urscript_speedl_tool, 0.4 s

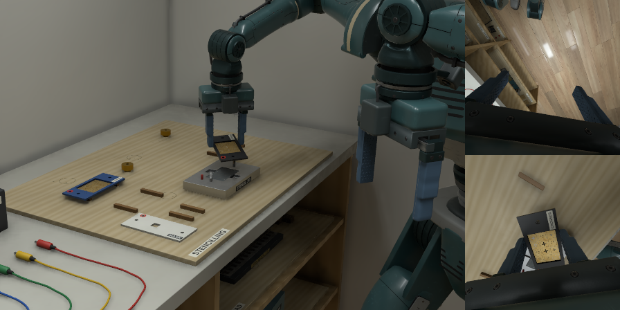R -3 484 1440, 1 100 8, 97 -3 23, 57. L 201 322 780, 0 100 0, 37 0 -93, 110. Base. Camera 567, 1 34 94, 100 -2 0

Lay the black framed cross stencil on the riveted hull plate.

speedl(in_tool([-0.107, -0.007, -0.005, 0.09, -0.13, 1.46]), a=5) # right
rq_move(141) # right
speedl(in_tool([0.000, 0.000, 0.000, 0.00, 0.00, 0.00]), a=5) # left
rq_move(0) # left
set_base([0.000, 0.000, 0.000])
